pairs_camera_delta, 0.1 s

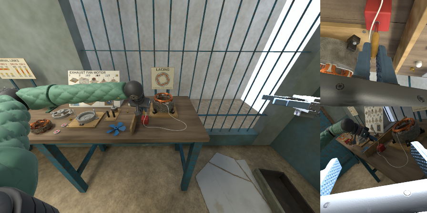R 420 -28 402, -87 -21 45, 49 -20 85, 110. L -103 21 682, 9 47 88, -98 -11 17, 10. Camera 493, 1 -84 -54

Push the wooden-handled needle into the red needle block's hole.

R: position x=+0 y=+0 z=+0 rotation rx=+0.0 ry=-0.1 rz=+0.0 | L: position x=+0 y=+4 z=+3 rotation rx=+0.0 ry=-0.1 rz=+0.1 grip=-10
